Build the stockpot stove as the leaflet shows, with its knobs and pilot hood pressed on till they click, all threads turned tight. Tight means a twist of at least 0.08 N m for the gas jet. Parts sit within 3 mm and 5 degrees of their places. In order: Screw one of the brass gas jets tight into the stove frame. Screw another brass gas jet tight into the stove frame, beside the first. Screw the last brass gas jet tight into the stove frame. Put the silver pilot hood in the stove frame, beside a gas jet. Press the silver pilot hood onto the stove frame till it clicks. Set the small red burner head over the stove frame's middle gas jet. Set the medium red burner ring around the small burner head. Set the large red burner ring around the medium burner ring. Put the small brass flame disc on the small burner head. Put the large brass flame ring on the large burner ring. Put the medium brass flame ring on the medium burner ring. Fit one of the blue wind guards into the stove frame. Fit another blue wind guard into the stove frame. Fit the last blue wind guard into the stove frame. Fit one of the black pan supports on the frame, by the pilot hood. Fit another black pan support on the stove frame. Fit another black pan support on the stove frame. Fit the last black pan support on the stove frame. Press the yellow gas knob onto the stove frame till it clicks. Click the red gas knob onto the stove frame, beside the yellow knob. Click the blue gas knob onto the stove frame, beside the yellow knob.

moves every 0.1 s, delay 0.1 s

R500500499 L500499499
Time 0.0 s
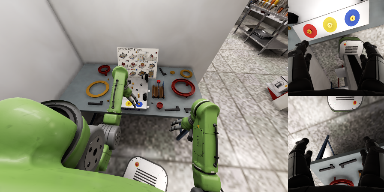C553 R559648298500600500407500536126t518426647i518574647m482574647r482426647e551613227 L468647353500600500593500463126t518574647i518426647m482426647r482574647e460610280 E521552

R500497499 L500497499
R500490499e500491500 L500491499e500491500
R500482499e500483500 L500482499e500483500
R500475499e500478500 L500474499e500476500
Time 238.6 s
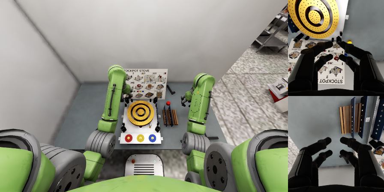C555 R581653344505599511401503516020t519482647i518518647m482518646r482482646e557620268 L470643349498598521400499494014t519516646i518485645m482485645r482515645e456615268 E500555

R556459487510524498500e516489499 L561524488496501499500
R552457481507521499500 L561524487496501499500
R542461482504515500500 L561523487496502499500
R529472486502510500500 L560525487496502499500
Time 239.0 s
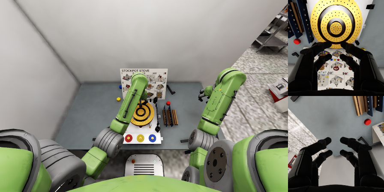C555 R605636340514597522412501547020t519482647i518518647m482518646r482482646e563615269 L496653344498599515400499495020t519518646i518482647m482482647r482518647e464616270 E500555

R515484493501505500500 L560524489496501498500
L560525489496501498500
Re500499501 L561524489496501498500e533499514
R498499499 L560524488496501499500
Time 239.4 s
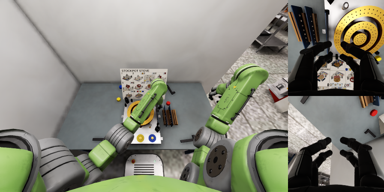C555 R613629337515596523417500556020t519482647i518518647m482518646r482482646e567611270 L518662340499600509400499497020t519518646i518482647m482482647r482518647e474615275 E500555

L560523488496501499500
L557521489496501498500
L547518491497501498500
L533512493498501498500
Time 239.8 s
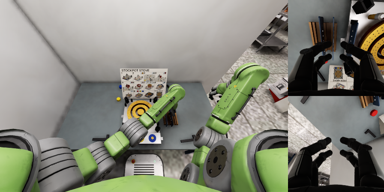C555 R613628337515596523417500556020t519482647i518518647m482518646r482482646e566610269 L546673334499600502400499498020t519518646i518482647m482482647r482518647e490611280 E500555

L517506496
hold
hold
hold
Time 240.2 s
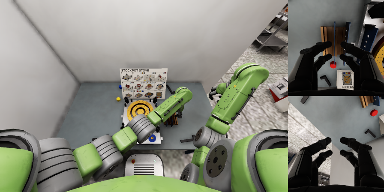C555 R613628337515596523417500555020t519482647i518518647m482518646r482482646e566610269 L555677332500600500400500499020t519518646i518482647m482482647r482518647e496608283 E500555

hold
hold
L500499500
L500498500
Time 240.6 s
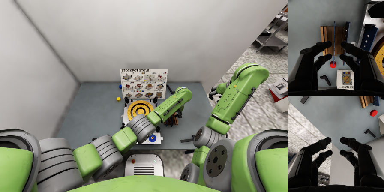C555 R613628337515596523417500555020t519482647i518518647m482518646r482482646e566610269 L556677333500600500400500499020t519518646i518482647m482482647r482518647e496609283 E500555

hold
hold
hold
L500510502
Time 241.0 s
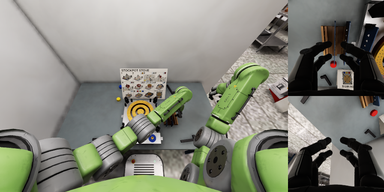C555 R613628337515596523417500555020t519482647i518518647m482518646r482482646e566610269 L556677333500600500400500499020t519518646i518482647m482482647r482518647e496608283 E500555

L501521505
L501529505
L501528504
L500523502500500500500
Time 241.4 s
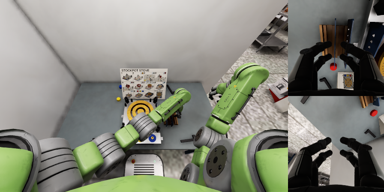C555 R613628337515596523417500555020t519482647i518518647m482518646r482482646e566610269 L556684335500600500400500499020t519518646i518482647m482482647r482518647e498609285 E500555

L499516500
L498508499
L498503498
hold
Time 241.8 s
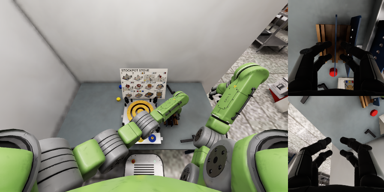C555 R613628337515596523417500555020t519482647i518518647m482518646r482482646e566610269 L556692335500600499400500499020t519518646i518482647m482482647r482518647e500609287 E500555

hold
hold
hold
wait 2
L498498498
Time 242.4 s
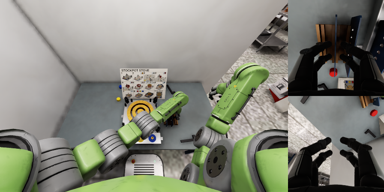C555 R613628337515596523417500555020t519482647i518518647m482518646r482482646e566610269 L556692335500600500400500499020t519518646i518482647m482482647r482518647e500609287 E500555

hold
hold
hold
L499485499
L499470499
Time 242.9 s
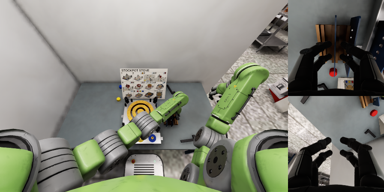C555 R613628337515596523417500555020t519482647i518518647m482518646r482482646e566610269 L556692335500600500400500499020t519518646i518482647m482482647r482518647e499609286 E500555

L499462499
L499466498
L499478498
hold
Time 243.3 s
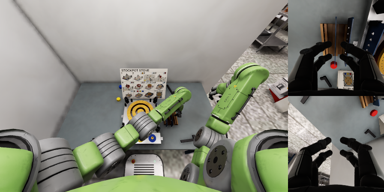C555 R613628337515596523417500555020t519482647i518518647m482518646r482482646e566610269 L556679335500600500400500499020t519518646i518482647m482482647r482518647e498607285 E500555

L498499499
hold
R497501499 L497498500
R487509500500497499500 L486494501501500500500
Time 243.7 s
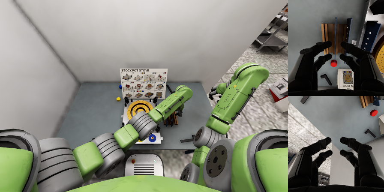C555 R613628337515596523417500555020t519482647i518518647m482518646r482482646e566610269 L556677335500600500400500499020t519518646i518482647m482482647r482518647e498606285 E500555

R476519502500494498500 L473488503502500500500
R463530512498490499500e491512495 L456481506503499500500e470516489
R455535522496486499500e487517504 L444476508504499500500e481510494
R450537528495483500500e493511506 L438475510504499501500e463513487
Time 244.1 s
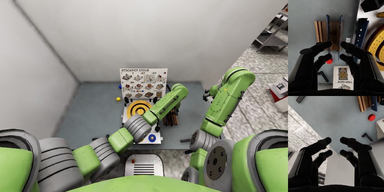C555 R606634338515596523414501551020t519482647i518518647m482518646r482482646e561614267 L549674336500600502400500499020t519518646i518482647m482482647r482518647e490610282 E500555

R448536526494482501500e489514511 L437475510505499501500e479507493
R445535512495483502500e486514500 L437474510505499501500
R443535497497485502500e483518486 L438473509504499500500
R441535485498487502500 L437473509504499500500
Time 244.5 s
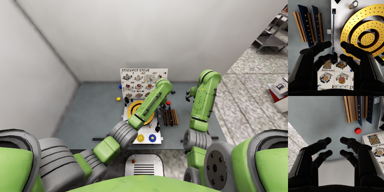C556 R584651348509598517404504526020t519482647i518518647m482518646r482482646e557620270 L522662341500600509400500497020t519518646i518482647m482482647r482518647e475615276 E500555

R441535480496488502500 L436473509504499501500
R443536481493489503500 L436473509504499501500
R447537484490490503500 L437474510504499501500
R457532488490492503500 L438474512504499501500
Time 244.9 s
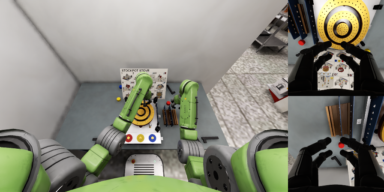C555 R560666343504599512400503508020t519482647i518518647m482518646r482482646e551627262 L496651346500599515400501496020t519518646i518482647m482482647r482518647e464615272 E500555

R469524491491495503500 L438474512504499502500
R484513495495497502500e498500504 L437474511505499502500e484498501
R494504497e499499502 L438474509505498501500e484497504
Re500500501 L439473509505498501500e484494506
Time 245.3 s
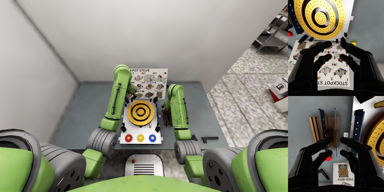C556 R546677338500600500400500500020t519482647i518518647m482518646r482482646e549628262 L471641350499598521400500495020t519518646i518482647m482482647r482518647e456613269 E500555

L442474508504499501500e484492508
L452479507503499501500e487493509
L465485506502499501500e490495507
L482492503e495498504
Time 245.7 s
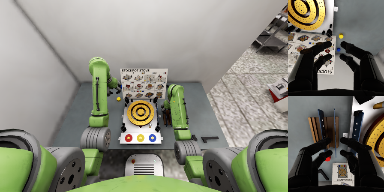C555 R546677338500600500400500499020t519482647i518518647m482518646r482482646e549628262 L449632354498597526400500493020t519518646i518482647m482482647r482518647e450610272 E500555

L494497500501500500500e498500501
Le500501500
hold
hold
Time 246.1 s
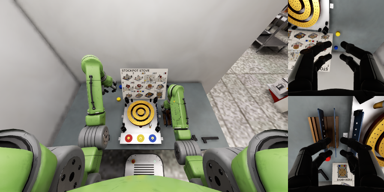C555 R546677338500600500400500499020t519482647i518518647m482518646r482482646e549628262 L442629355498596528400500493020t519518646i518482647m482482647r482518647e448610273 E500555

hold
L501500499
L502501499
hold
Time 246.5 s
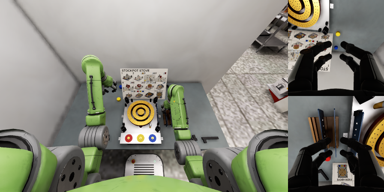C555 R546677338500600500400500499020t519482647i518518647m482518646r482482646e549628262 L443629356498596528400500493020t519518646i518482647m482482647r482518647e448610273 E500555

hold
hold
R501510499
R501521500 L500499499
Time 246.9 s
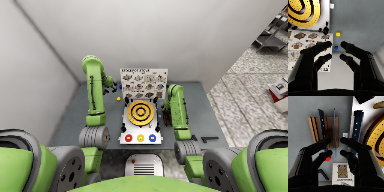C555 R546677338500600500400500499020t519482647i518518647m482518646r482482646e549628262 L443629355498596528400500493020t519518646i518482647m482482647r482518647e448610273 E500555

R501528500
R501528499500500500500
R501524499
R500517499
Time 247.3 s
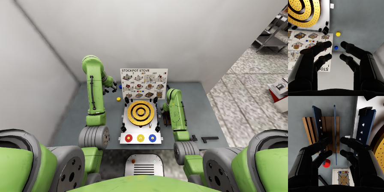C555 R546687338500600500400500499020t519482647i518518647m482518646r482482646e549632261 L443629356498596528400500493020t519518646i518482647m482482647r482518647e449610273 E500555

R500508499
hold
hold
hold
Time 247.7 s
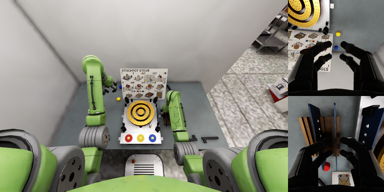C555 R546692338500600500400500499020t519482647i518518647m482518646r482482646e549633261 L443629356498596528400500493020t519518646i518482647m482482647r482518647e448610273 E500555

Rt500503500i500497500m500498500r500502500
Rt500505500i500495500m500496500r500505500
Rt500505500m500496500
Rt500505500i500495500m500496500r500505500
Rt500505500i500495500m500496500r500505500
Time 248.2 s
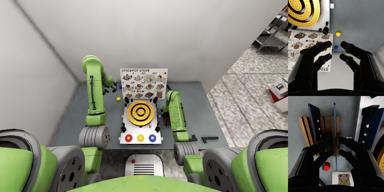C555 R546692338500600500400500499011t519487647i518514647m482514646r482486646e549633261 L443629356498596528400500493020t519518646i518482647m482482647r482518647e448610273 E500555

Rt500505500i500495500m500496500r500505500
Rt500505500i500495500m500495500r500505500
Rt500505500i500495500m500495500r500505500
Rt500500499i500499500m500495500r500505500
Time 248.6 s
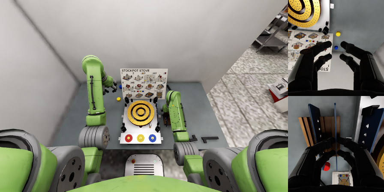C555 R546692338500600500400500499001t519492647i518509647m482510646r482491647e549633261 L443629356498596528400500493020t519518646i518482647m482482647r482518647e448610273 E500555

Rt500507497i500490495m500492496r500509496
Rt500520489i500472483m500474484r500526484
Rt500530480i500459469m500461470r500540469
R500498499t500532477i500456463m500457465r500543464
R500489499i500456464m500458466r500542465
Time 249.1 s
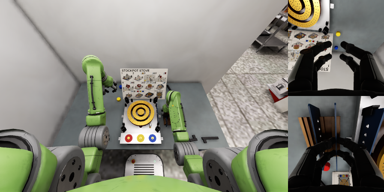C555 R546692338500600500400500499000t519494646i518507646m482507646r482494646e549633261 L443629356498596528400500493020t519518646i518482647m482482647r482518647e448610273 E500555

R500478499
R500468500
R500460500
R498448500500498500500
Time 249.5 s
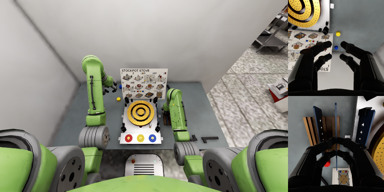C555 R546685338500600500400500499000t519495645i518507646m482507645r482495646e549631261 L443629355498596528400500493020t519518646i518482647m482482647r482518647e448610273 E500555

R494440504499495500500
R479446514499482500500
R463459526500469500500
R450477534500459500500
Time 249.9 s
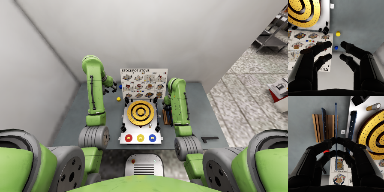C555 R543663341500600500401500489000t519495645i518507646m482507645r482495646e548622267 L443629356498596528400500493020t519518646i518482647m482482647r482518647e448610273 E500555

R445490538500454500500
R443498538500452500500
R443498538501452501500
R444499538501453501500
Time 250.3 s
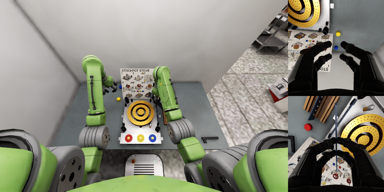C555 R524658354501600499421500439000t519495645i518507646m482507645r482495645e539613283 L443629356498596528400500493020t519518646i518482647m482482647r482518647e449610273 E500555

R446502537501454501500
R451514533501458501500
R459526527502465501500
R476532516502479501500
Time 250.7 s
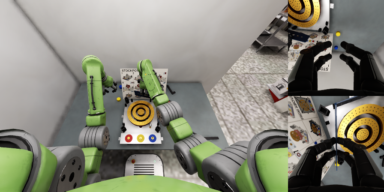C556 R499660371501600498482499402000t519495645i518507646m482507645r482495645e527604300 L443629355498596528400500493020t519518646i518482647m482482647r482518647e449610272 E500555

R492530506
R501519499
Rt500530479
R502500498501500501500
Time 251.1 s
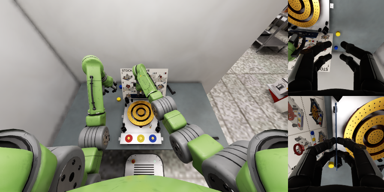C556 R493672375501600499500499400000t519495645i518507646m482507645r482495645e523604304 L443629355498596528400500493020t519518646i518482647m482482647r482518647e449610272 E500555

hold
hold
hold
hold
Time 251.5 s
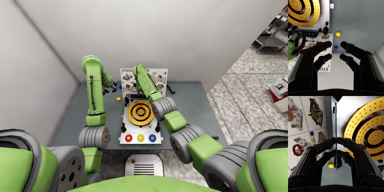C556 R493672375500600500501500400000t519495645i518507646m482507645r482495645e523604304 L443629355498596528400500493020t519518646i518482647m482482647r482518647e449610273 E500555

R502498499
hold
hold
hold
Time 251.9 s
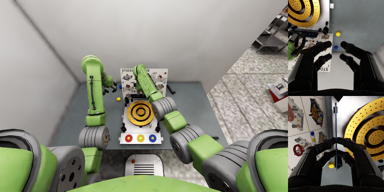C556 R493672375500600500500500400000t519495645i518507646m482507645r482495645e524605304 L443629355498596528400500493020t519518646i518482647m482482647r482518647e449610272 E500555

R501498499
hold
R500501499499500499500
R500507500498500497500
R500510500498499497500
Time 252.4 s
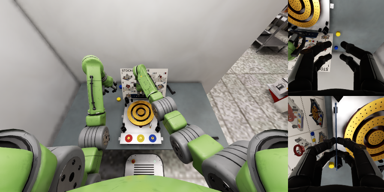C556 R493673376501600500500500400000t519495645i518507646m482507645r482495645e523604305 L443629355498596528400500493020t519518646i518482647m482482647r482518647e449610272 E500555

R500511499499499498500
R500510498500500499500
R501509498
R500506498
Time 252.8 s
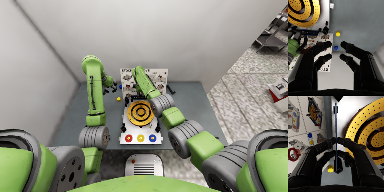C556 R493677376504600497501497400000t519495645i518507646m482507645r482495645e521602307 L443629355498596528400500493020t519518646i518482647m482482647r482518647e449610272 E500555

R498503499
hold
R501501498500500502500
R502501498501500503500
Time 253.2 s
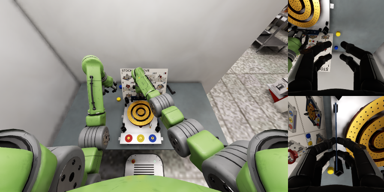C556 R492680376504600497501497400000t519495645i518507646m482507645r482495645e520602308 L443629355498596528400500493020t519518646i518482647m482482647r482518647e449610272 E500555

R503502498500500503500
R503500499500500502500
hold
hold
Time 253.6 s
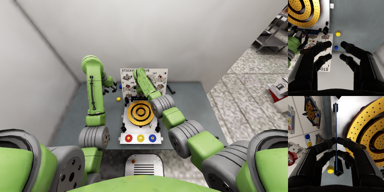C556 R493681376501600497501497400000t519495645i518507646m482507645r482495645e522604307 L443629355498596528400500493020t519518646i518482647m482482647r482518647e449610272 E500555

R501499498
hold
R501503498
R501509499
R501513498e499496505
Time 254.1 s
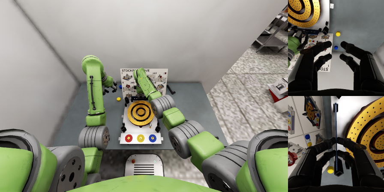C556 R493681376501600498501498400000t519495645i518507646m482507645r482495645e522605307 L443629355498596528400500493020t519518646i518482647m482482647r482518647e449610272 E500555

R501512499
R501509498
hold
hold
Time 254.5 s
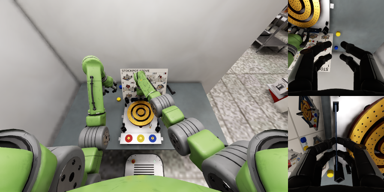C556 R493687376501600497501497400000t519495645i518507646m482507645r482495645e522604308 L443630355498596528400500493020t519518646i518482647m482482647r482518647e449610272 E500555

hold
hold
R501500499t500516491i500474485m500475486r500524486
Rt500499500i500499500m500499500r500501500
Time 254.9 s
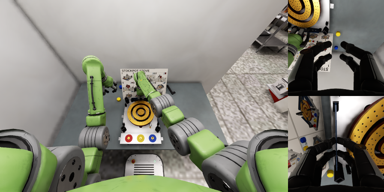C556 R493687376501600498501498400000t519495645i518507646m482507645r482495645e522604308 L443630355498596528400500493020t519518646i518482647m482482647r482518647e449610272 E500555

Ri500501500m500501500r500499500
Rt500499500i500501500m500501500r500499500
Rt500499499i500501499m500501499r500499499
Rt500498499i500502499m500502499r500498499
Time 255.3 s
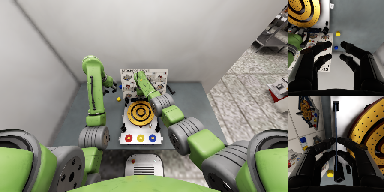C555 R493687376501600498501498400001t519493646i518510647m482510646r482492646e522604309 L443630355498596528400500493020t519518646i518482647m482482647r482518647e449610273 E500555

Rt500497500i500503500m500503500r500497500
R501499498t500498500m500502500r500498500
R502493498t500498501r500497501 L508502497
R504482497500501500500t500498501m500501501 L520507496499500500500
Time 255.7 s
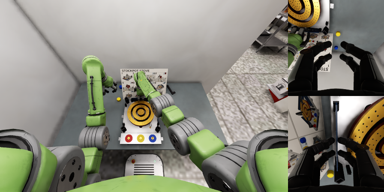C556 R493688376501600498501498400006t519490645i518512646m482512646r482490646e522604308 L443630355498596528400500493020t519518646i518482647m482482647r482518647e449610272 E500555

R516474493501508500500t500498501 L535513494497501501500
R536473487503518499500 L550519492496501500500
R554474481503527498500t500499500r500499500 L560523490496501500500e516510499
R561473478503531498500 L564525488496501500500
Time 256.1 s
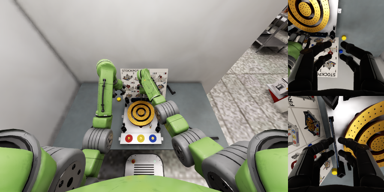C556 R503678373501600501484501401008t519488646i518513646m482513646r482488646e528609301 L459636353498597524400500494020t519518646i518482647m482482647r482518647e453612270 E500555

R563472478504532498500r500499500 L563525489496501500500
R563473478504532498500 L562526490496501499500
R562473479504533499500 L561525491496501499500
R562473479504533499500 L561525491496501499500
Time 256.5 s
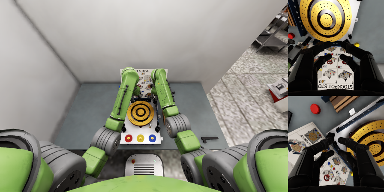C555 R527667365504600506443507418009t519488646i518513646m482513647r482487646e539616288 L485648349498598518400499495020t519518646i518482647m482482647r482518647e460615271 E500555

R562473479504533499500 L561525490496501499500
R563472479505532500500 L562525490496502499500
R563472478505532500500 L561525490496502499500
R563472478505532501500 L561524490496501499500
